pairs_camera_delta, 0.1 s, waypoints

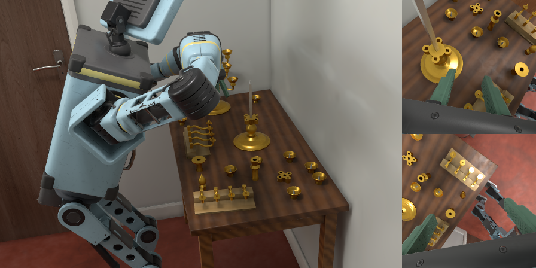R 12 -85 1492, 8 86 50, -59 45 -67, 110. L 83 -153 1934, 42 90 -7, -81 35 -47, 44. Base. Camera 1055, -8 -86 -50

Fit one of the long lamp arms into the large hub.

R: position x=+0 y=+0 z=+0 rotation rx=+0.0 ry=-0.3 rz=+0.1 | L: position x=-33 y=-8 z=+14 rotation rx=+3.9 ry=+19.5 rz=+12.5 grip=-20 | base forward=+0 left=+0 turn_left=+0.0
